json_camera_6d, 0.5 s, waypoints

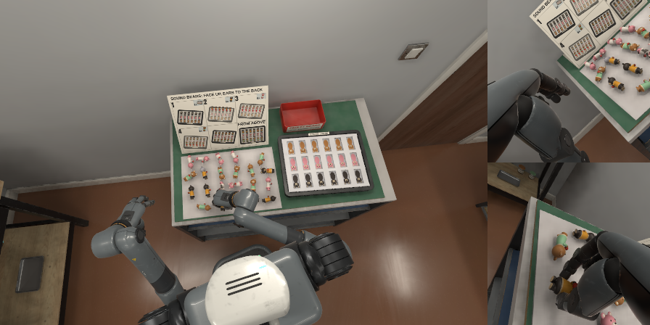R -90 186 1173, 0 35 94, -94 -33 13, 8, tips 16 29 123, 25 62 125, 6 44 71, -13 40 63. L -353 199 978, 1 35 93, -6 93 -35, 96, tips 17 13 122, 29 -106 123, 6 -107 125, -18 -107 121. Base. Camera 2093, -1 -36 -93
{"right": {"position": [-0.090, 0.186, 1.173], "rotation": [-0.348, 0.877, -0.332, -0.937, -0.325, 0.125], "gripper": 0.008, "thumb": [0.016, 0.029, 0.123], "index": [0.025, 0.062, 0.125], "middle": [0.006, 0.044, 0.071], "ring": [-0.013, 0.040, 0.063]}, "left": {"position": [-0.353, 0.199, 0.978], "rotation": [0.998, 0.052, -0.035, -0.061, 0.933, -0.353], "gripper": 0.096, "thumb": [0.017, 0.013, 0.122], "index": [0.029, -0.106, 0.123], "middle": [0.006, -0.107, 0.125], "ring": [-0.018, -0.107, 0.121]}, "base": [0.000, 0.000, 0.000]}

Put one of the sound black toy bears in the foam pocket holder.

{"right": {"position": [0.005, 0.148, 1.133], "rotation": [-0.615, 0.738, -0.278, -0.788, -0.577, 0.213], "gripper": 0.000, "thumb": [0.017, 0.038, 0.121], "index": [0.024, 0.052, 0.122], "middle": [0.006, 0.044, 0.066], "ring": [-0.013, 0.040, 0.058]}, "left": {"position": [-0.353, 0.199, 0.978], "rotation": [0.998, 0.052, -0.035, -0.061, 0.934, -0.353], "gripper": 0.096, "thumb": [0.017, 0.013, 0.122], "index": [0.029, -0.106, 0.123], "middle": [0.006, -0.107, 0.125], "ring": [-0.018, -0.107, 0.121]}, "base": [0.000, 0.000, 0.000]}
